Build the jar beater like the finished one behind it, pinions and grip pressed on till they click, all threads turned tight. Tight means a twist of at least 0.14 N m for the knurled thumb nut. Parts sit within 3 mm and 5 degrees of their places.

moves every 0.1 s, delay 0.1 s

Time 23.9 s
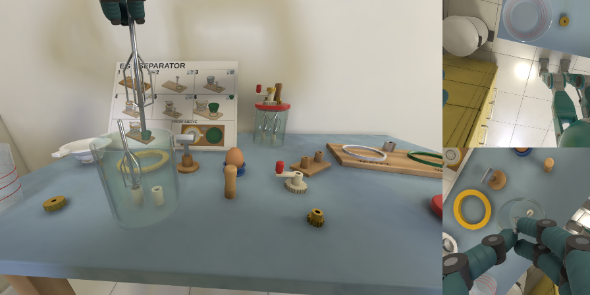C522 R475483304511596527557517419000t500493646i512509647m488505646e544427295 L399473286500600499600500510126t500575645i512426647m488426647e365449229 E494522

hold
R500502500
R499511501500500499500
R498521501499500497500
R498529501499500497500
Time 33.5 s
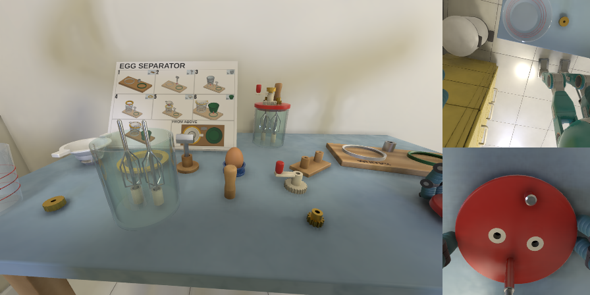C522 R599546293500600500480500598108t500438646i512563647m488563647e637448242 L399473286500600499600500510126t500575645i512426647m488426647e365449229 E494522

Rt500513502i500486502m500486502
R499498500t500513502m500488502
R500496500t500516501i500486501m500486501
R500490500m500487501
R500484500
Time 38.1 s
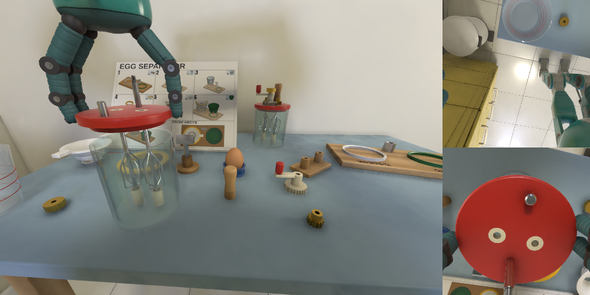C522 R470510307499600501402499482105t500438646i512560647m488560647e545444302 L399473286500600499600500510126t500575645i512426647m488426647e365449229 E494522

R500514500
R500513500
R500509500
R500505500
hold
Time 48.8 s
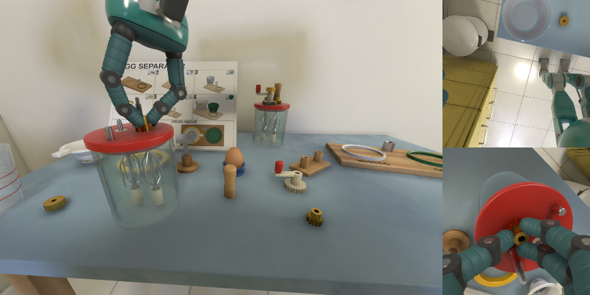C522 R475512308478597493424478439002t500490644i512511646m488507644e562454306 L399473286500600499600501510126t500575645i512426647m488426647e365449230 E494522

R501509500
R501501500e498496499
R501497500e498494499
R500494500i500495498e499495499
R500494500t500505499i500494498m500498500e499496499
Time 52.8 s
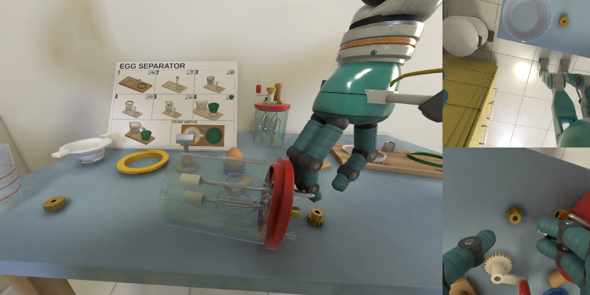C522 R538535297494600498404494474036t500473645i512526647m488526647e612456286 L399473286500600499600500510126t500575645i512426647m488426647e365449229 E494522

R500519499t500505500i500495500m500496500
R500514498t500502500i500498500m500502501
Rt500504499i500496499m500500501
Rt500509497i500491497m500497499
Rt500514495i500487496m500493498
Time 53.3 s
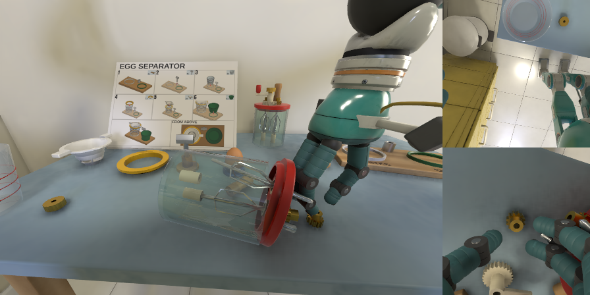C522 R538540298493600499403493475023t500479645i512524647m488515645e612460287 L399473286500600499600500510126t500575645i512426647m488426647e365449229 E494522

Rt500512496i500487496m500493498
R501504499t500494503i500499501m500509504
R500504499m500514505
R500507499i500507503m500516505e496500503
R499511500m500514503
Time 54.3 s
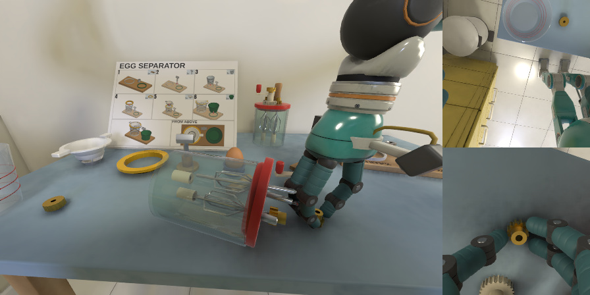C522 R538546297494600498403494475016t500484645i512516647m488518648e611462289 L399473286500600499600500510126t500575645i512426647m488426647e365449229 E494522

Rt500505500i500494500m500493499
Rt500502499i500498499m500498499
Rt500505498i500495498m500496498
R500499500i500496498
R500496500t500505498i500496498m500496499
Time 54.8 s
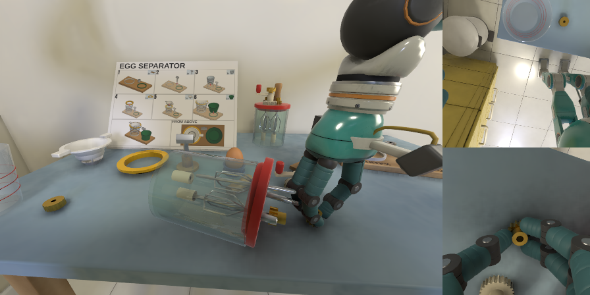C522 R538546297495600498403494474005t500489645i512511646m488511646e611462289 L399473286500600499600500510126t500575645i512426647m488426647e365449229 E494522

R500489500t500506498i500495498m500496499
R500483500
R500480501t500507497i500494498m500495498
R499481500t500508497i500493498m500494498
R499489500m500493497
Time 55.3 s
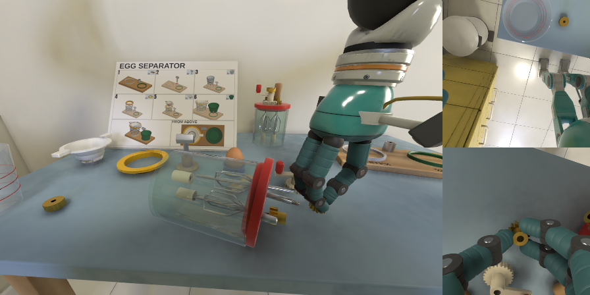C522 R538538297495600498403494475004t500490645i512511646m488510646e612458287 L399473286500600499600500510126t500575645i512426647m488426647e365449229 E494522

R500497500t500508496i500492497
hold
hold
R491491501500496500500
R481480503500491500500
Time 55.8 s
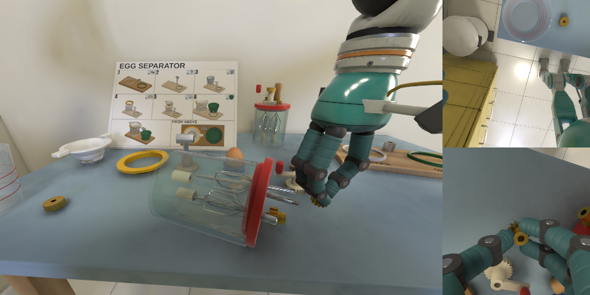C522 R538536297495600498404494474003t500491644i512511646m488510646e612457287 L399473286500600499600500510126t500575645i512426647m488426647e365449229 E494522

R469472505500485500500
R460469506499480501500e466487520
R454468507499476501500e458485521
R451468508499475500500
R450469507499475500500
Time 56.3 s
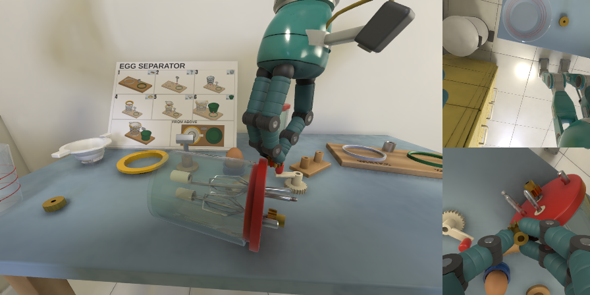C522 R518520300495600495419493442003t500490644i512511646m488509646e597451296 L399473286500600499600501510126t500575645i512426647m488426647e365449229 E494522

R448470507499475501500t500509497i500491497m500493498
R449472508499475501500t500508497m500494498
R448474508499474500500
R447476508499473500500e442491503
R446479507499473500500t500507497i500492496
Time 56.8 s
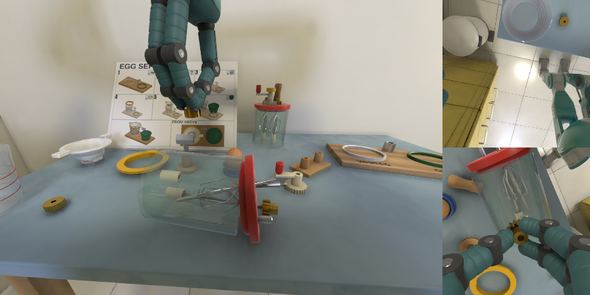C522 R490505305498600491455491411002t500490645i512511647m488509646e568448304 L399473286499600499600501510126t500575645i512426647m488426647e365449229 E494522

R449488507499475500500m500495498
R455498507500477500500m500494498
R469509506500484501500t500509496i500491496m500493497
R483515503500491501500t500510496i500489496m500492497
R494512502t500508497i500491496m500493497
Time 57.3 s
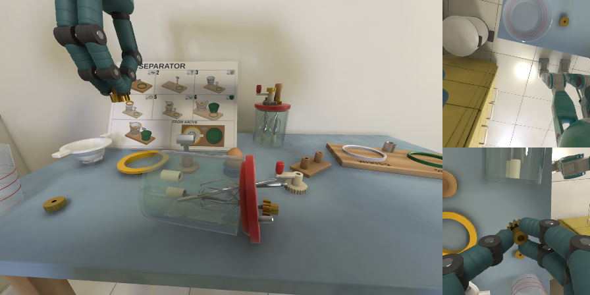C522 R467503308503599489492489401002t500491645i512511647m488509646e540449302 L399473286500600499600501510126t500575645i512426647m488426647e365449229 E494522

Rt500506498i500492497m500495498
hold
Rt500506498i500493497m500496498
R502500500500501500500t500505498
R511498500500505500500i500494498m500497499
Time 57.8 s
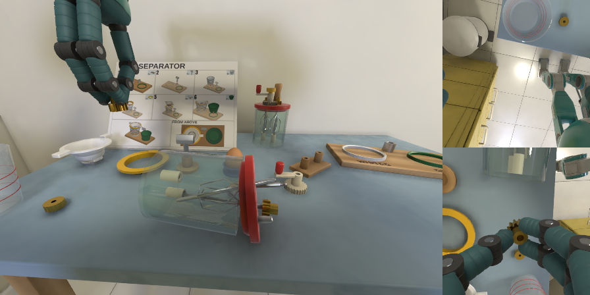C522 R466505309503599489494489401003t500490645i512511647m488509646e538450302 L399473286500600499600500510126t500575645i512426647m488426647e365449229 E494522

R523496500500510500500e526493505
R537497501500517500500e542492506
R548500502500523500500e552496506
R554502502500525500500t500504499i500495498e560497502
R557506501499526500500m500497499e562500498
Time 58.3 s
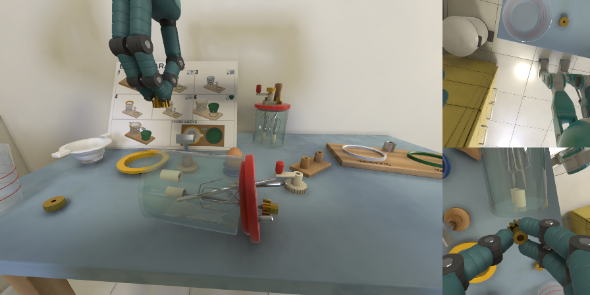C522 R484504309499599490465490407003t500490645i512511647m488509646e555448305 L399473286500600499600500510126t500575645i512426647m488426647e365448229 E494522

R557506502500527500500e562498492
R558509501499527500500t500503498i500496498m500498499e560499487
R557508501500526500500
R556511501499526499500t500502499i500497498m500499499
R556512502499526499500t500504499i500496498m500498499
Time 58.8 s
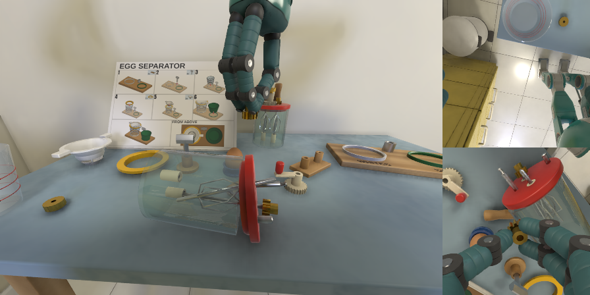C522 R515508309493599492425490435004t500489645i512511647m488509646e589447299 L399473286500600499600500510126t500575645i512426647m488426647e365449229 E494522

R556513502500526500500t500507498i500493498m500496499 L502501500500499500500
R555515502500526500500t500508497i500492497m500495498e547500466 L512503501501496500500
R554517502500526500500 L524506503503492501500e502500510
R553519502500525500500t500506497i500493497m500495498 L533509504504489501500
R553521501500524500500t500505498 L539511504505487500500
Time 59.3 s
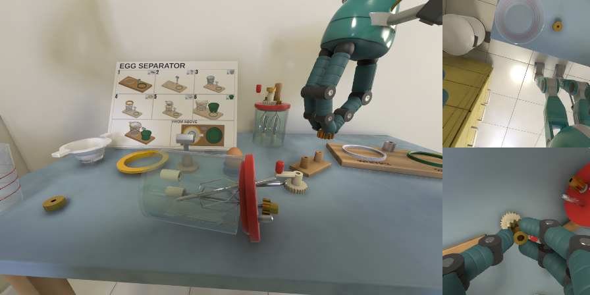C522 R546516310490599496403489479003t500490645i512511647m488509646e616449281 L406475286499600502598501518126t500575645i512426647m488426647e366449231 E494522

R551526501500523499500t500504499m500496499 L541513505504486500500e506504526
R547530501499522499500i500494498m500497499 L542512505504486501500e510500531
R539534501500518500500 L541512505504486502500e512499533
R530537501500514500500t500504498i500495498m500498499 L541512505504486501500e515497533
R517532501500508500500t500503498i500496498 L541512505504486501500e519494536
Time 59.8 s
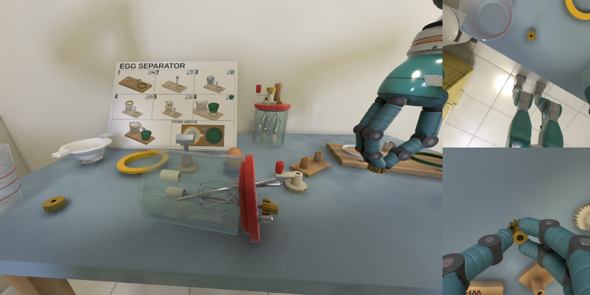C522 R570533310489599499402489518003t500490646i512511647m488509646e629451264 L428482289494599510590501543126t500575645i512426647m488426647e370450246 E494522

R507525501t500502499 L542513505504486502500e522494538
R502520500500501499500 L541514504504486502500e528489537
R500515500t500504498i500495498 L541513504504486502500e532488536
R499511500t500505498 L541513504504486502500e536487535
R500508500t500504499i500496499 L541514505504486503500e539485533
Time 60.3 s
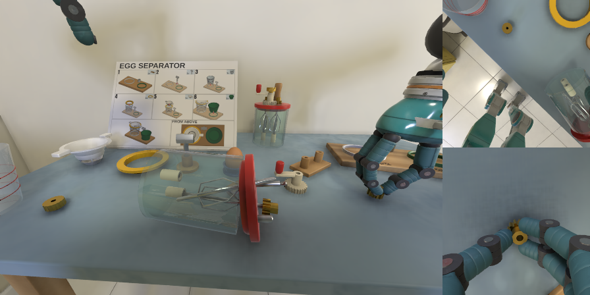C522 R573545310489599500403490523003t500489645i512511647m488509646e630455264 L451489292486598516576501565126t500575645i512426647m488426647e384446267 E494522

Rt500501500i500499500m500499500 L540515505503486503500e543484530
Rt500499500i500501500m500501500 L540514505503486503500e546488528
Rt500497500i500502500m500502500 L540514505503486503500e549495527
Rt500496500i500504500m500504500 L541515506503487503500e552497524
Rt500495500i500505500m500505500 L540516505502487503500e553494518
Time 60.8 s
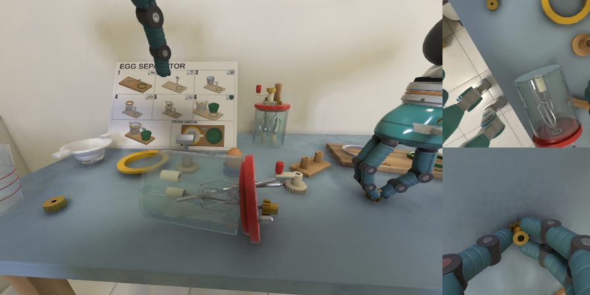C522 R573546310490599500403490523007t500488645i512512647m488511646e630456265 L472497294475595517557500582126t500575645i512426647m488426647e410439283 E494522

R500499500t500495500m500505500 L540516505502486504500e553491513
R500489500t500488500i500512499m500514500 L539516505502487504500
R500479500t500495501i500504500m500505501 L538519505502487504500
R499472500500501501500t500490500i500510500m500510500 L538520505502487503500
R497471499497503501500t500485500i500515500m500515500 L535521504502489503500
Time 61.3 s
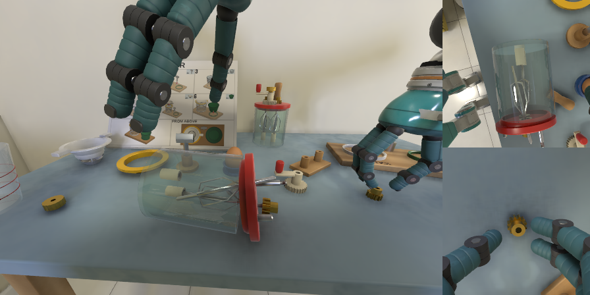C522 R573540310489599500403490523027t500478646i512522646m488522647e630454264 L494506297464592513534500594126t500575645i512426647m488426647e439438291 E494522

R490469497491509502500t500478500i500522500m500523500 L527521503501491503500
R483470494485516504500t500475500i500526500m500526500 L518519503501494502500
R480475492481520506500t500473500i500527500m500527500 L509512502
R479481492480522509500t500474500i500527500m500527500e494498509
R478487491480522511500t500480500i500523499m500522499e496498506 L500500500500500499500
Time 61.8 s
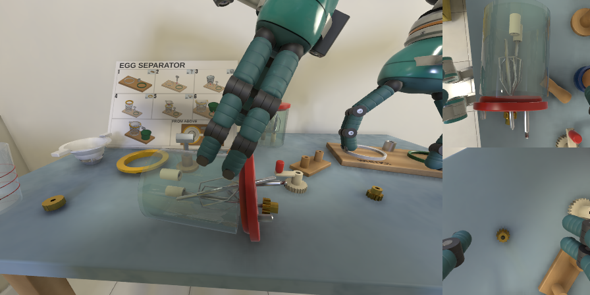C522 R566525307479596481413491549095t500444646i512555647m488555647e629451265 L504514299458590510522500598126t500575645i512426647m488426647e456445292 E494522

R478491491481523512500m500514499
R479494491483523514500t500493499
R480495491485522516500t500496499
R480497490486522517500
R479499489487523518500
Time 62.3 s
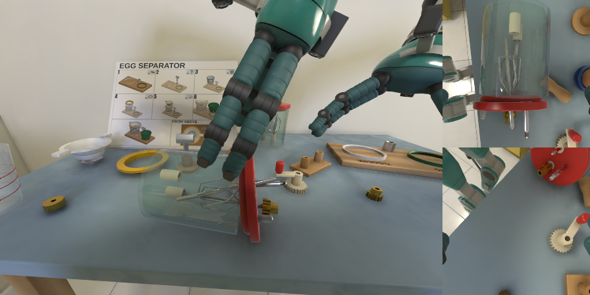C522 R553520302444577469445493583126t500426646i512574646m488574646e629452265 L504515299459591510522500598126t500575645i512426647m488426647e456445292 E494522

R479500488488523519500
R481501489491521519500
R487502493495515514500
R493502497498508508500
R495502498499504504500
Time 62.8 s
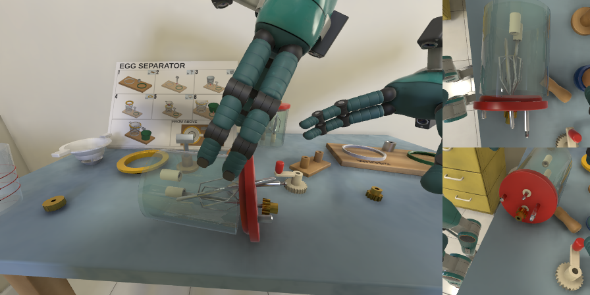C522 R543520297416551483478496598126t500425645i512574646m488574646e633454256 L504514299459591510522500598126t500575645i512426647m488426647e456445292 E494522

R495502498499504504500e503507496
R496501498499504504500e506514492
R497501497499504504500e506516491 L500500499
R496501497499504504500e506516491
R496502497499504504500e506517490
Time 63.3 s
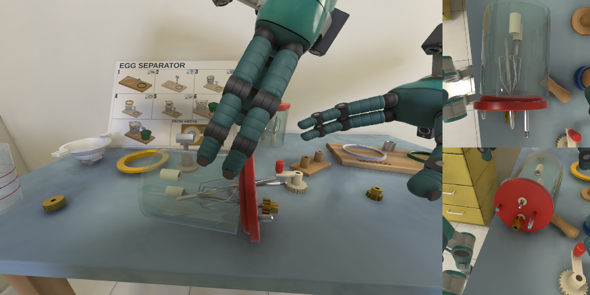C522 R541520296411545489486497599126t500425645i512574646m488574646e636459253 L504514298459591510522500597126t500575645i512426647m488426647e456445292 E494522

R497501498499504504500e505515491
R496502498499504504500e504513493
R496500498499505504500e504513491
R493504496499507507500e505524487
R490507494499510511500e506534481
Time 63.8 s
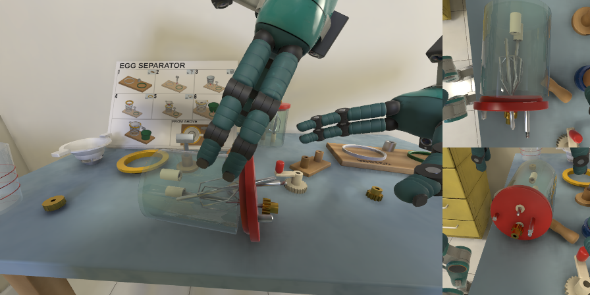C522 R538521295407538496495498600126t500425645i512574646m488574646e638467248 L504514298459591510522500598126t500575645i512426647m488426647e456445292 E494522

R488509493499513512500e505542475
R489511494499513511500e503545472
R490517494500511510500e498549472
R492518495501508508500e495544476
R496510498501504504500e496524487
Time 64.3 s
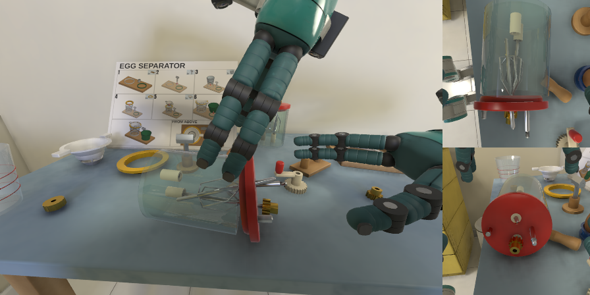C522 R532527292403518516516500599126t500425645i512574646m488574646e640490235 L504515298459591510522500598126t500575645i512426647m488426647e456445292 E494522

R499503500500502501500e499506496
hold
hold
R493505501500499500500t500502501i500498501m500498501 L496509501t500497500i500501500m500501500
R487509502t500507502i500494502m500494502e493518506 L491517502t500494502i500504502m500504502
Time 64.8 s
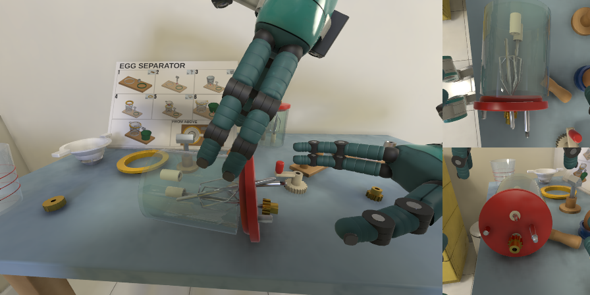C522 R531529292403516518519499598126t500425645i512574646m488574646e639496232 L504515298459591510522500597126t500575645i512426647m488426647e456445292 E494522

R484510503t500504501i500496501m500497501e491523505 L488521502t500497500i500503500m500503500
R484510502499500500500t500510503i500492502m500492502e490522505 L488520501t500497501i500503501m500503501
R484510502t500498499i500502499m500502499e490520506 L490519501500500501500t500492503i500506502m500506502
R485509502500499500500t500500499i500500499m500499499e490518506 L492517501t500498499i500501499m500501499
R487506502t500498499i500501499m500502499 L493516502t500496501i500503501m500503501
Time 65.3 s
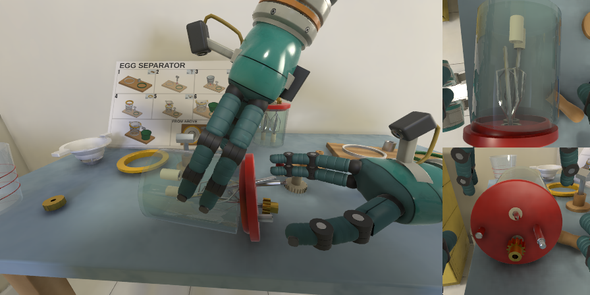C522 R522534293403516517518500598120t500432647i512568648m488569648e634506235 L498525299458590510522500598118t500567648i512432648m488432648e452450294 E494522

R488504502t500507501i500494501m500495501 L493515502t500503497i500498498m500498498
R489503502t500501500i500499500m500499500 L493515501t500499500i500501500m500501500
R489502502t500508501i500494501m500494501 L493515501t500491501i500507501m500507501
R489502502t500499499i500500499m500501499 L493514501t500499500i500500499m500500499
R490502502t500496498i500503499m500502499 L494512501t500494501i500504501m500504501
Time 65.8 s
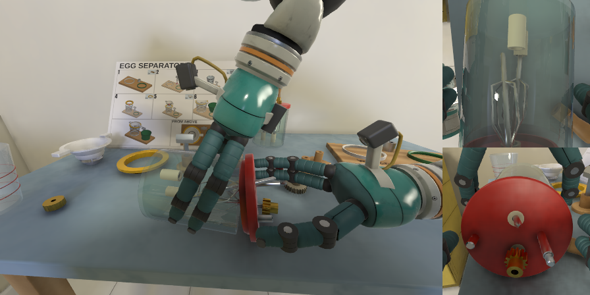C522 R516536295403515517517500599111t500436647i512564648m488565648e631511239 L494534300458590510522500598110t500562647i512436648m488436648e450455295 E494522

R494502501t500494498 L497507501t500505498i500502498m500502498
Rt500502499i500498499m500498499 Li500509499m500509499
Rt500513500i500489500m500489500 L500500500i500508499m500508499
Ri500489500m500489500 Li500510499m500510499
Rt500502500i500501500m500501500 Lt500494501i500501500m500501500
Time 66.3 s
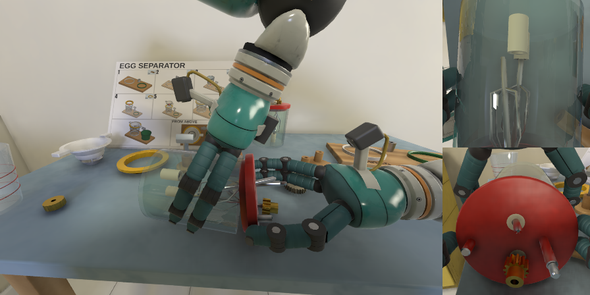C522 R514537295403516517517500599107t500438645i512561646m488562647e629512242 L493536300458590510522500598105t500567645i512444647m488444647e448456295 E494522

R500500500t500506502i500496502m500496502 Lt500487502i500504501m500504501
Rt500514503i500490503m500490503 Lt500480503i500509502m500509502
Rt500518502i500485502m500486502 Lt500482502i500514502m500514502
Lt500481500i500518500m500518500
Rt500519501i500485501m500485501
Lt500482501
